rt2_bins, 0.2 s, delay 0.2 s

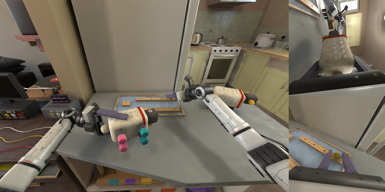R 754 -319 50, 81 22 -54, 26 -97 0, 42. L 472 -5 111, -42 -91 0, 0 0 100, 102. Base. Camera 158 -17 453, 83 -16 -54, -19 -98 0

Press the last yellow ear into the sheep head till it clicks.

0 128 128 128 128 128 128 250 128 128 128 128 128 128 71 128 128 128
